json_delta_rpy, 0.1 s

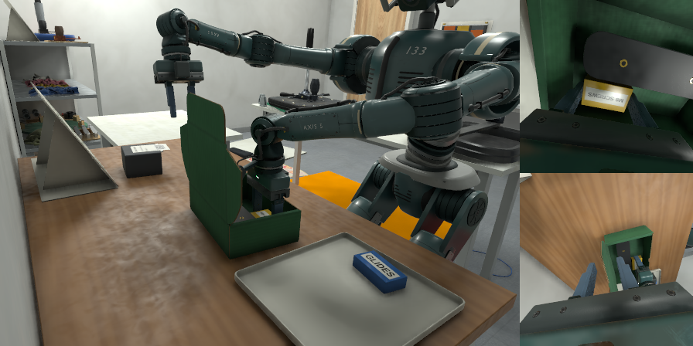R 625 -178 240, 0 26 -97, -100 0 0, 37. L 508 54 30, -1 -1 -100, 1 -100 1, 75. Base. Camera 859 675 399, -44 -83 -34, -89 46 3

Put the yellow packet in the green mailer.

{"left": {"position": {"x": 0.4, "y": 0.3, "z": -0.6}, "grip": 0.78}}
